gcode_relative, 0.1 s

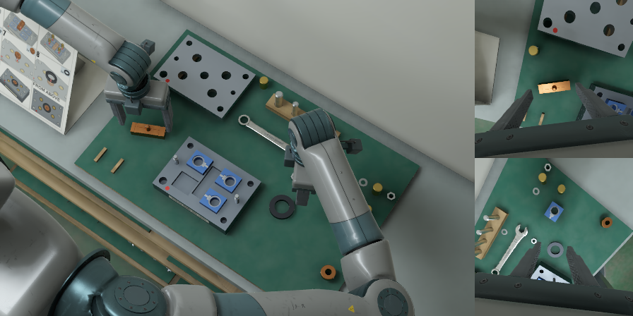R 547 -264 128, -1 0 -100, -90 -45 1, 58. L 500 129 66, 0 0 -100, 42 -91 0, 98. Base. Camera -10 -527 1658, 32 25 -92, 57 -82 -3

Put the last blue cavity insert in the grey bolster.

T1 G91 G1 X10.5 Y-14.8 Z-10.5 A-0.1 B0.1 C-5.5 S58.3
